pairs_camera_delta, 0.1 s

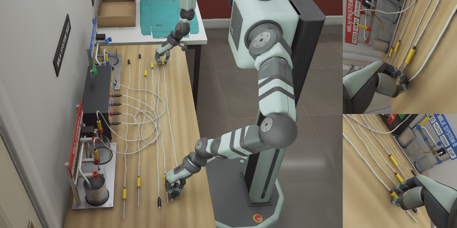R -42 -259 1784, 0 71 70, -99 9 -9, 7, tips 12 29 105, 20 49 105, 6 49 105, -8 34 52. L 11 269 1215, -1 92 40, 100 -2 7, 0, tips 11 -30 103, 20 -46 105, 6 -37 60, -8 -34 53. Base. Camera 1039, 1 -73 -68

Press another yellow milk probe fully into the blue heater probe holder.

R: position x=+0 y=+0 z=+1 rotation rx=+0.1 ry=+0.0 rz=+0.0 grip=-7 thumb thumb_x=+2 thumb_y=+21 thumb_z=-9 index index_x=-2 index_y=-9 index_z=-4 middle middle_x=-1 middle_y=-9 middle_z=-4 ring ring_x=+0 ring_y=+0 ring_z=-2 | L: position x=+1 y=+1 z=+2 rotation rx=+0.1 ry=+0.4 rz=-0.1 thumb thumb_x=+5 thumb_y=-17 thumb_z=-6 index index_x=-4 index_y=+15 index_z=-7 middle middle_x=+0 middle_y=+0 middle_z=-3 ring ring_x=+0 ring_y=+0 ring_z=-1 | base forward=+0 left=+0 turn_left=+0.0
